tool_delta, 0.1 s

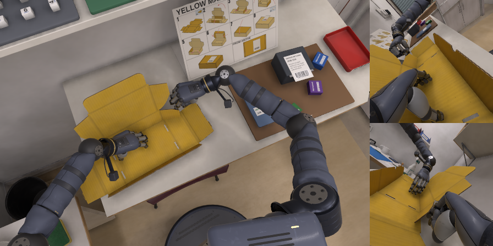R -31 1035 450, -51 84 -18, -79 -54 -29, 0, tips 21 44 80, 17 49 125, 6 43 74, -10 40 67, -22 39 60. L -189 1069 288, -1 100 2, -85 1 -53, 83, tips 14 2 124, 21 -96 125, 4 -96 124, -12 -97 122, -28 -96 107. Base. Camera 1945, 0 94 35, 100 0 0

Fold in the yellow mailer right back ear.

R524501505500498503500t500500500i500499500m500500500r501499500l500499500 L504503518497502502485t498494501i500500500m503499503r500500500l500499499 B500500500
